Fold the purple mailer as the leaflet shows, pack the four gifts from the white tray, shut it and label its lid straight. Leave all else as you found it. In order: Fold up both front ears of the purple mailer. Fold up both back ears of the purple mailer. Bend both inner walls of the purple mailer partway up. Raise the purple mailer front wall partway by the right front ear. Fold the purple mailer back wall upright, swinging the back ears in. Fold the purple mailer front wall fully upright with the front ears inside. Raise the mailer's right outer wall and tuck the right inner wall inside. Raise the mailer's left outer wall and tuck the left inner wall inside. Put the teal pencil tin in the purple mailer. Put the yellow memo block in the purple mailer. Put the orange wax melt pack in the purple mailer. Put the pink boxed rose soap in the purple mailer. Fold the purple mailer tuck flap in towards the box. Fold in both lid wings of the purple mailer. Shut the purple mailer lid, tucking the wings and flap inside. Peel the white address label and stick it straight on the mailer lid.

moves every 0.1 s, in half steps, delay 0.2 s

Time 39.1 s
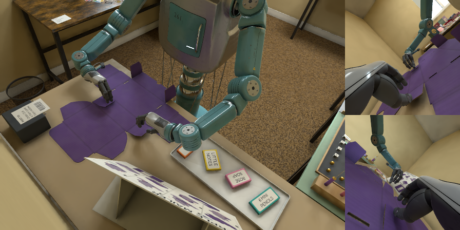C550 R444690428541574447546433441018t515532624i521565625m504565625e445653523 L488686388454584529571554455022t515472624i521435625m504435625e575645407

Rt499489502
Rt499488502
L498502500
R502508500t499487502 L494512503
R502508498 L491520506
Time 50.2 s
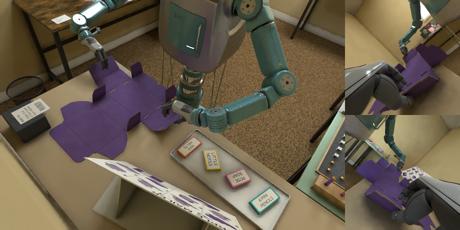C550 R432682474527589465555455429031t515523625i521569625m504569625e436643568 L511682402462589524576545452031t515477625i521431625m504431625e607640410

R535458468t501502499 L465456532t501497499
R537462467t501503499 L463460533
R539466465 L461466535502500500500t501496499
R542470463t501504500 L458470537t501496500
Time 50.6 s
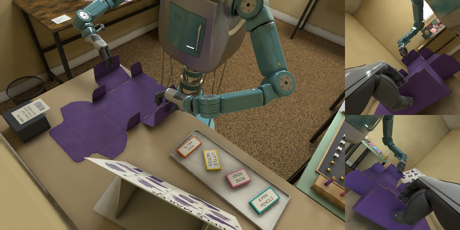C550 R439673467527590465555455429032t515522625i521569625m504569625e434641566 L504673409462589524576545452032t514478624i521431625m504431625e605639408

R544478460 L456478540
R544486460 L454484540t501497500
R546492460 L454492542e464508494
R544498462 L456498540
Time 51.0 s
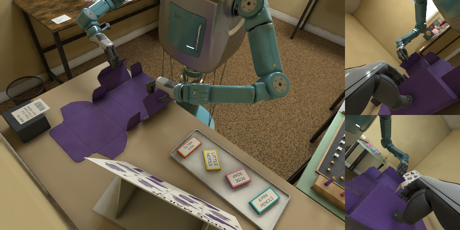C550 R448667459527590465555455429029t515525624i521569625m504569625e433642561 L495667417462589524576545453029t515475624i521431625m504431625e600640406

R528502473 L472506525
R505502493t502502500 L493510507t501500501m500503499
R477506520 L521512480t501501501m500504499
R456508540m501499500 L544514460t501502501i500502500
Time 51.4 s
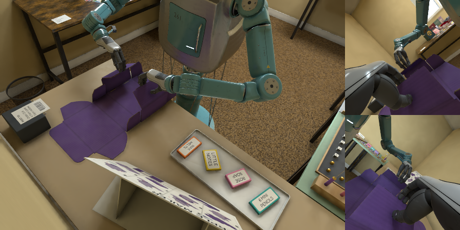C550 R455666453527589465555455430029t515525624i521569625m504570625e433645555 L488666423463589524576545452029t515473624i521429625m504428626e593641405

R445506548t501500500 L555516450t501503501i500503500m500505499
R443506550t500498500 L556514448
R443506550t499498500m500499500 L556506448t501502500i501500500m500501500
R443504550m500499500e493474534 L557502450i500499500m500499500
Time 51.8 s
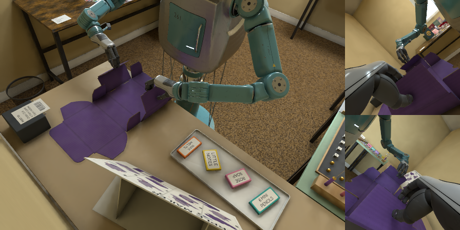C550 R446667461528589464555455430028t516526624i521569626m505570625e433643561 L496667416462589524576545453028t516475625i521431625m504432625e599640406

R445502550 L557502450t499500499m500498500
R449500547 L553500453t499500500
R466500530m500501500 L534500470t499500500
hold
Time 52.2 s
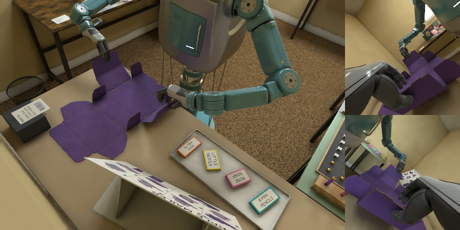C550 R435668472528589464555455430029t515524624i521569626m505569625e432638568 L508668405462589525576545453030t516476624i521431625m504431625e607636406

hold
hold
hold
R502476500 L498466500t500494500i500505500m500504500
R504454499 L496432503
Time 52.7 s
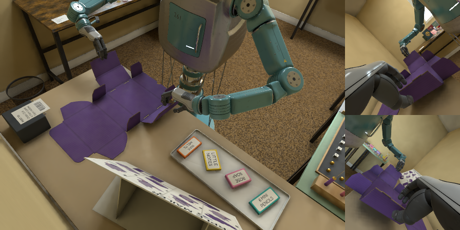C550 R432668474528589464555455430030t515524624i521569626m505570625e432637570 L511668403462589525576545453030t515476624i521431625m504431625e610635407

R511448504503498504500 L481428517495500495500i500505500m500505500
R523458506507496505500 L461446535492500487500t500495500i500505500m500505500e471476472
R536468508510496509500 L440474553489500482500i500505500m500505500
R548480510512494512500 L428498565487500480500t500496500i500505500m500505500
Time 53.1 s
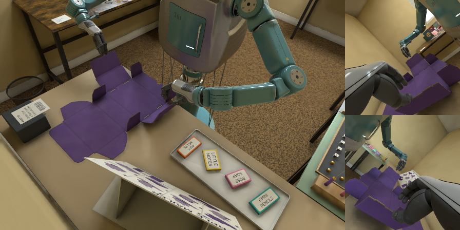C550 R433661474527590465556456430030t515524624i521569626m505570625e430634571 L509658404463590523576543452021t516471625i521435625m504435625e609631404

R559496513516494513500 L423512572486500478500t500495500i500506500m500505500
R565508513516492513500 L423516572486500478500t499495500i500506500m500505500
R565514515517492515500 L422516570486500478500t499495500i500506500m500505500
R567516515517492515500 L422516570486498478500t500495500i500506500m500505500
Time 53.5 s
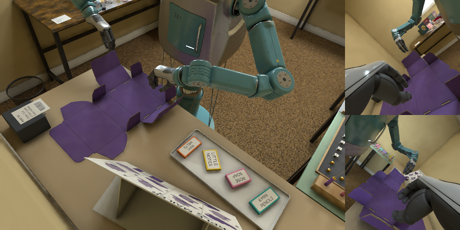C550 R442657477520595475562468428030t515524624i521569626m505570625e428629573 L496656416477596515581527449010t516466625i521441626m504441625e594631399

R567516515517492515500 L428526565486498478500t500495500m500505500
R567518513517492515500 L437540559487500480500t500497500m500501500
R560526510516494513500 L456558542492500487500t501491497i500507497m500503499
R554532507514494510500 L474572525495500495500t502481492i499513494m500506497
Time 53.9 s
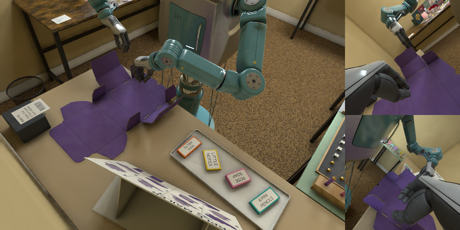C550 R456660480510599488569484429030t515524624i521569626m505570625e427628571 L480660431494600505585508447000t515460625i521448626m504447625e570633399

R543536505510494509500 L489578510498500498500t502479491i498514494m500507497
R533540503507496507500 L498576502t502489496i499509497m500503499
R522542500505498503500 L502576500t501499499i500503499m500499500
R514540498 L502572500t502500500i502503499m501499501
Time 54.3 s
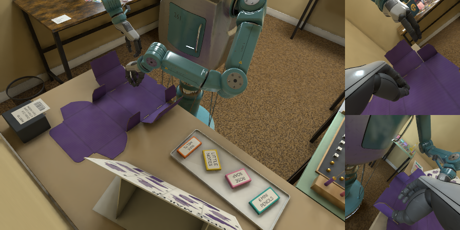C550 R467666483501600498573498431030t515524624i521569626m505570625e428634565 L474674437501600500585499447000t514456623i521449625m504450624e561637404

R508526499 L500546500t501499499
R504510499500500500500 L500516500
hold
Li500502499
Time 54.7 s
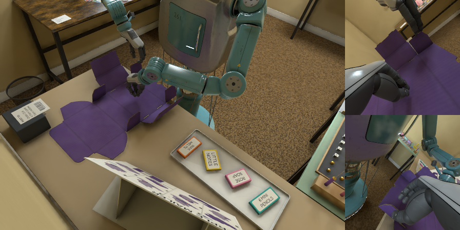C550 R471674483500600500573500432030t515524624i521569626m505570625e430638564 L474688437501600500585500447000t514458624i521449626m504449625e563643408

hold
R498508500 L500512500
R498520500 L500532502
R498530500 L500540502
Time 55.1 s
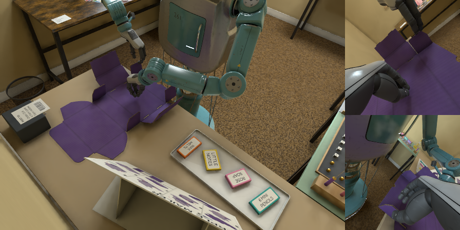C550 R471674482500600500573500432030t515524624i521569626m505570625e430638564 L474688436500600500585500447000t514458623i522449626m505449625e563643408

R500534500 L500534500
R502534502 L500524500
R500534500 L502528498t501493498i499504499m500501499
R498526498 L502532498t502482493i499511495m500505497
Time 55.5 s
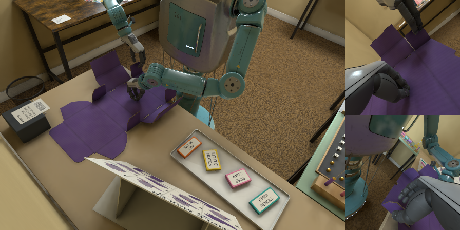C550 R471680483500600500573500432030t515524624i521569626m505570625e432639565 L474694437500600500585500447000t514459623i522450625m505450625e563645409

Lt504472486i498518491m500508495
L504532499t504471486
Lt504472487
R498500498 Li498516492
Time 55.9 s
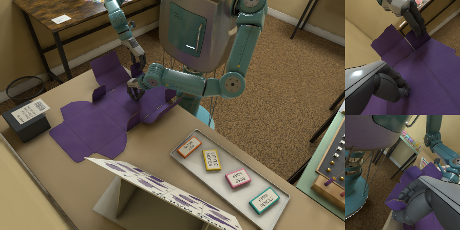C550 R471685483500600500573500432030t515524624i521569626m505570625e433641565 L474694437499600500585501447000t513456623i521452624m504452623e563645410

Lm501506497
hold
R495502497
hold
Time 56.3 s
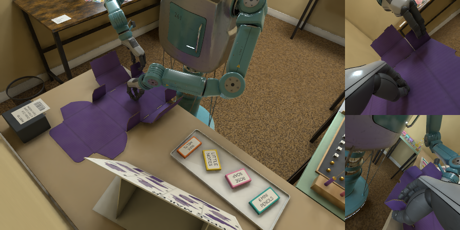C550 R471685483500600500573500432030t515524624i521569626m505570625e433641565 L474694437499600500585501447000t513455623i521453624m504451624e563645410

R495500497
hold
hold
hold
Rt500505500i500495500m500495500
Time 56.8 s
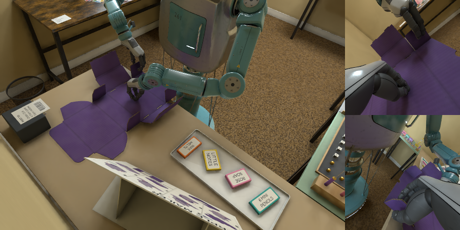C550 R470685483500600500573500432030t515524624i521569626m505570625e433641565 L474694437499600500585501447000t513455623i522453624m504451624e563645410

hold
Rt500505500i500494500m500495500
R498502498t500505500i500494500m500495500
Rt500504500i500494500m500495500
Rt500504500i500494500m500495500
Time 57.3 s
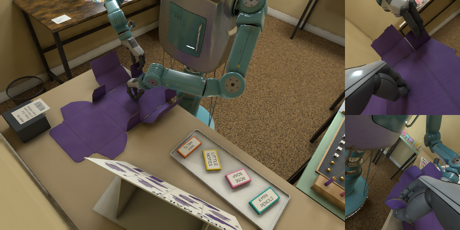C550 R470685483500600500573500432020t515529624i521564626m505564625e433641565 L474694437499600500585501447000t513455623i522453624m504451624e563645410

Rt500505500i500494500m500495500
Rt500505500i500494500m500495500
Rt500505500i500494500m500495500
Rt500505500i500495500m500495500
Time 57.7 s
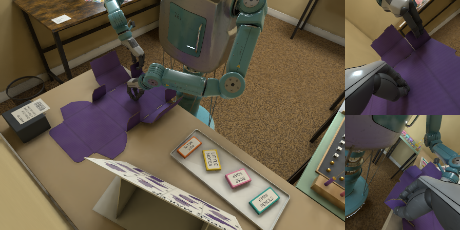C550 R470685483500600500573500432008t516535625i521557626m505558625e433641565 L474694437499600500585501447000t513455623i522453624m504451624e563645410

Rt500505500m500495500
Rt500504498i499496498m500499499
Rt500509496i499493497m500499498
Rt501514495i499490496m500498498
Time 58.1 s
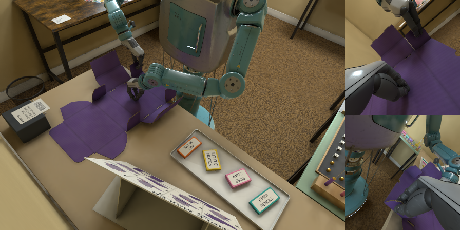C550 R471685483500600500573500432001t515538625i521553626m505553626e433641565 L474694437499600500585501447000t513455623i522453624m504451624e563645410

Rt501513495m500497498
hold
Ri499490496
hold
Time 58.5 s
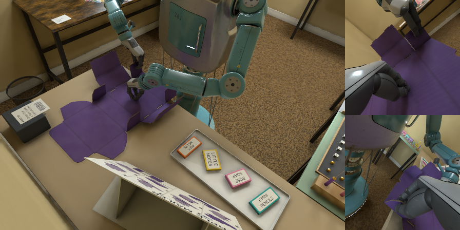C550 R471685482500600500573500432000t515539624i521552626m504553625e433641565 L474694437499600500585501447000t513455623i522453624m504451624e563645410

hold
R497498494
R494494491
R489488484
R484484478
R477482471
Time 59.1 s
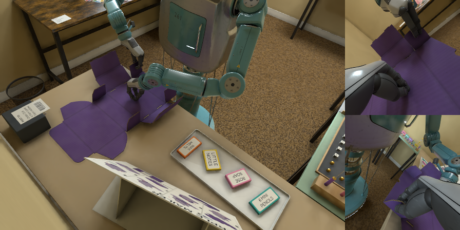C550 R470684482500600500573500432000t515539624i521552626m504553624e433641565 L474694437499600500585501447000t513455623i522453624m504451624e563645410

R470482464
R465486459
R462492454 Lt506476488
R460502454
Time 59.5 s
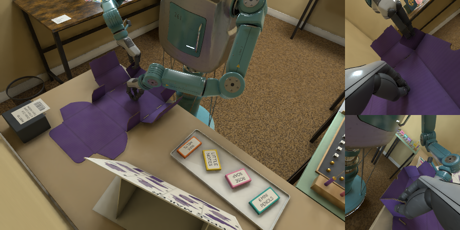C550 R466680476500600500573500432000t517539624i521552626m505553624e431641560 L473694437499600500585501447000t513454623i522453624m504451624e563645410

R458512454
R463520460
R468524465
R473526474
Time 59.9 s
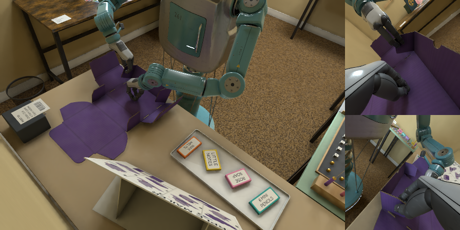C550 R459681468500600500573500432000t517539624i521552626m505553624e430642552 L473694437499600500585501447000t513454623i522453624m504451624e563645410

R479524481
R486520488
R493518493
hold
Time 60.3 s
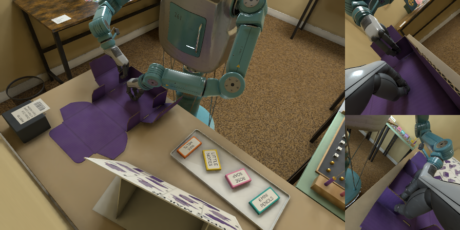C550 R455685463500600500573500432000t517539624i521552626m505553624e431643547 L473694437499600500585501447000t513454623i522453624m504451624e563645410

hold
R498508500
hold
Rt499512496m500498500
R496504501t499506498i499495498m500499500
R494498501502498500500t501500500i500499500m500500499
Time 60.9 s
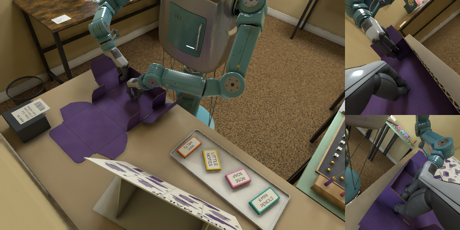C550 R455686462500600500573500432000t516539624i521552626m504553624e431643547 L473694437499600500585501447000t513454623i522453624m504451624e563645410

R496494503500496500500t500499500i500501500m500501499
R501492504t500498500i500501500m500502500
R505492507500500500500t499498500i500503500m500503501
R508490511t500498500i500503500m500503501
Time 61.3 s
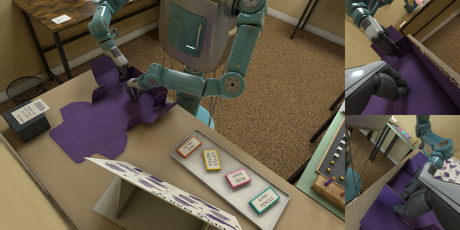C550 R454684463500600500574500433001t517537624i521553626m504554624e431643547 L473694437499600500585501447000t513454623i522453624m504451624e563645410

R510488512t499492500i500511500m500509501
R513488516t499488500i500513499m500513500
R512474512t499490500i500512499m500511500
R507446507
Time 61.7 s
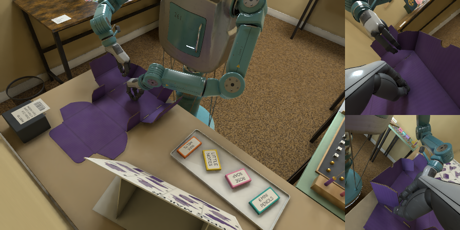C550 R456682466500600500574500433013t516532624i521560626m504560625e430642549 L473694437499600500585501447000t513454623i522453624m504451624e563645410

R492430491
R477434471
R461454448
R443480424
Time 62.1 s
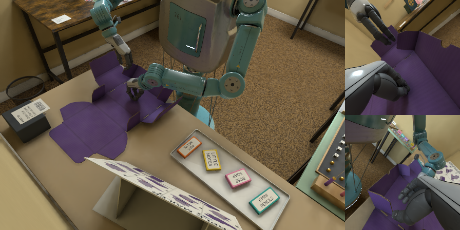C550 R457670466500600500574500433029t515524624i521569625m504569625e428639549 L473694437499600500585501447000t513454623i522453624m504451624e563645410

R433500412
R430506408
R430508410
R430512410
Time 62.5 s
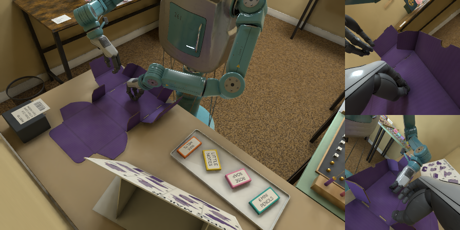C550 R443666448500600500574500433030t515524624i521569625m504569625e427635530 L473694437499600500585501447000t513454623i522453624m504451624e563645410

R439528427
R458552452
R476554476
R490534491
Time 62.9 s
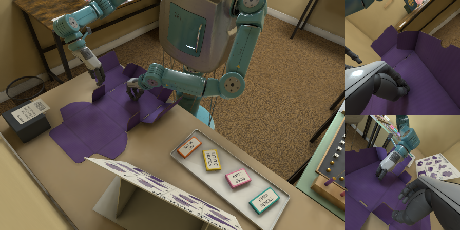C550 R432670434501600500574500433030t515524624i521569625m504569625e429631516 L473694437499600500585501447000t513454623i522453624m504451624e563645410

R495512497
hold
hold
R498514498
R498526498
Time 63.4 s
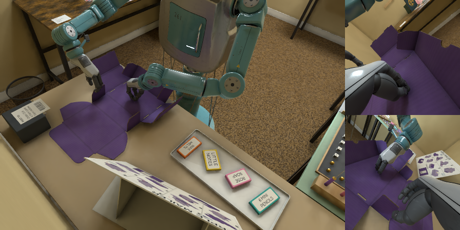C550 R431675432500600500574500433030t515524624i521569625m504569625e431632513 L473694437499600500585501447000t513454623i522453624m504451624e563645410

R498534498
R498532498
R498532498
R498530498
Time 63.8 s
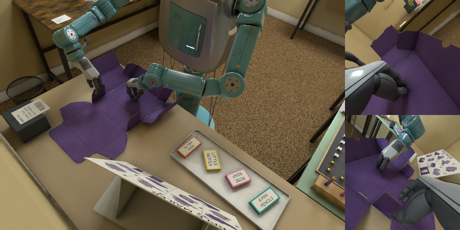C550 R430680432500600500574500433030t515524624i521569625m504569625e432633512 L473694437499600500585501447000t513454623i522453624m504451624e563645410

R498520498
hold
R500502498
hold
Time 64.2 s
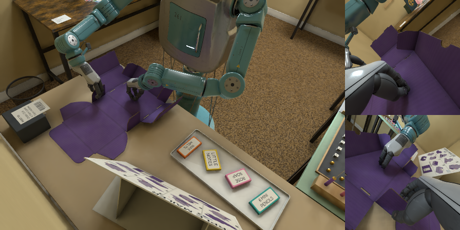C550 R430685432500600500574500433030t515524624i521569625m504569625e434635512 L473694437499600500585501447000t513454623i522453624m504451624e563645410

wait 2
Rt500503500i500498500m500498500
Rt500505500i500496500m500495500
Rt500505500
Rt500505500i500496500m500495500
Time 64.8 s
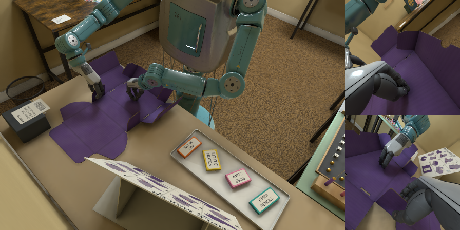C550 R431685432500600500574500433029t515525624i521569625m504569625e434635512 L473694437499600500585501447000t513454623i522453624m504451624e563645410

Rt500504500i500496500m500495500
Rt500504500i500496500m500495500
Rt500504500i500496500m500495500
Rt500504500i500496500m500495500
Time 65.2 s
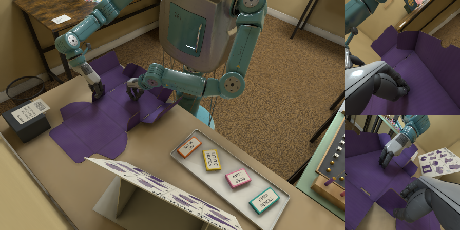C550 R431685432500600500574500433017t515531624i521564625m504562625e434635512 L473694437499600500585501447000t513454623i522453624m504451624e563645410

Rt500504500i500496500m500495500
Rt500504500i500496500m500495500
Rt500504500i500496500m500495500
Rt499504500i500496500m500496500
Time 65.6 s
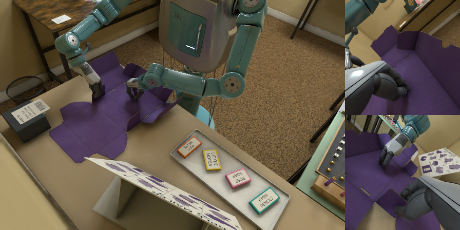C550 R431685432500600500574500433007t516535624i521559625m504556625e434635512 L473694437499600500585501447000t513454623i522453624m504451624e563645410

Rt499500500i500495500m499500500
Ri500495500m500500499
Rt500504499i500499500m500498499
Rt501510497i499497498m500496498
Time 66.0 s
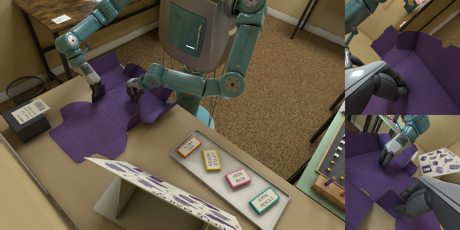C550 R431685432500600500574500433001t515537625i521554626m504554626e434635512 L473694437499600500585501447000t513454623i522453624m504451624e563645410

Rt501515495i499495497m500494498
Ri499493497
R498502498
Rm501494497
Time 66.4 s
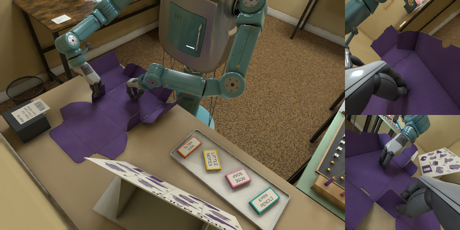C550 R431685432500600500574500433000t515539624i521553625m504553626e434635512 L473694437499600500585501447000t513454623i522453624m504451624e563645410

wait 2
R493498507
R490492516
R488488528
R490486536
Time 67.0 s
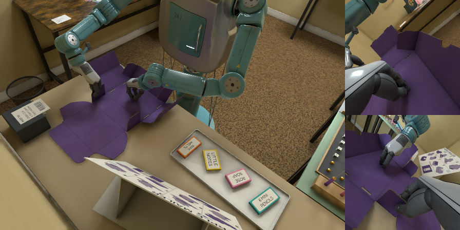C550 R430685433500600500574500433000t515539624i521552625m504553625e433635513 L473694437499600500585501447000t513454623i522453624m504451624e563645410

R500486538
R512486538
R526486536e488506547
R540490536e491508546
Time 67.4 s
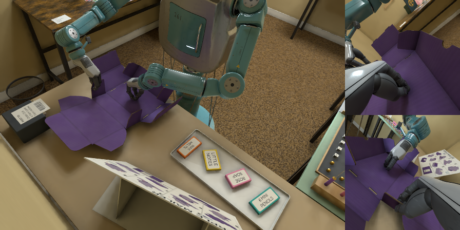C550 R430682440500600499574500433000t514539624i521552625m504553625e431636520 L473694437499600501585501447000t513454623i522453624m504451624e563645410

R550500534e497512541
R552512530t505513496i500495498m500493497
R545522529
R535530529
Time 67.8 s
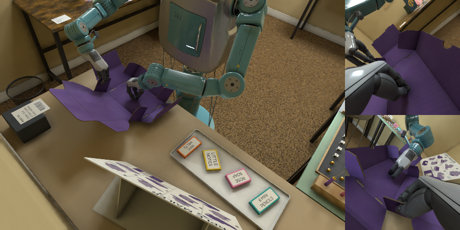C550 R438679447499600499574500433000t512539624i521552625m504553625e429638529 L473694438499600501585501447000t513454623i522453624m504451624e563645410

R526532524
R519530517
R510528509
R503524504
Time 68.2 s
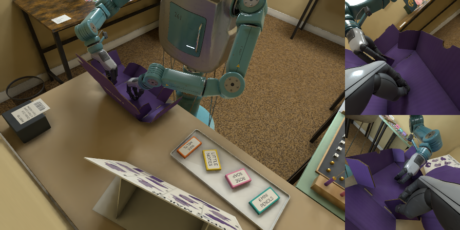C550 R445683452499600499574500433000t514539624i521553625m504552625e430641536 L473694438499600501585501447000t513454623i522453624m504451624e563645410

R498524500
R496524499
hold
hold
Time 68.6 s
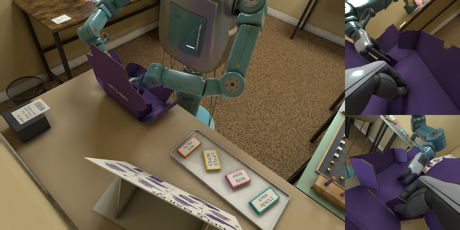C550 R446685453500600499574500433000t516540624i521553625m504552625e431642537 L473694438499600501585502447000t513454623i522453624m504451624e563645410

hold
R496514501502502500500
R497514505502504500500
R497512509502506500500
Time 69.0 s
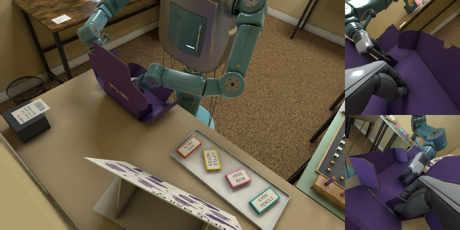C550 R446686453500600500574500433000t517540624i521553625m504552625e431642537 L473694438499600501585502447000t513454623i522453624m504451624e563645410

R497510509502506500500
hold
hold
hold
